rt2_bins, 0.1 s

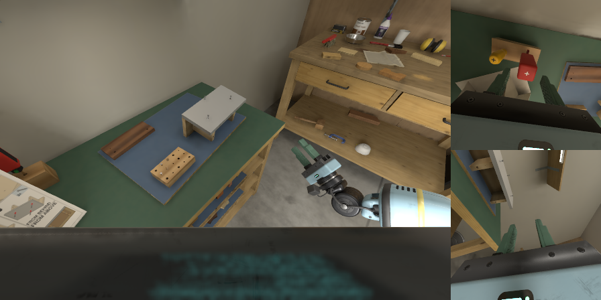R 471 -249 153, 84 51 19, -17 -9 98, 40. L 415 708 255, 0 1 -100, 71 -71 -1, 63. Base. Head 0 50. Camera 97 0 582, 64 0 -77, 0 -100 0

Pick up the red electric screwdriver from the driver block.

0 128 128 128 128 128 128 163 128 126 121 129 129 128 108 128 128 128 128 128
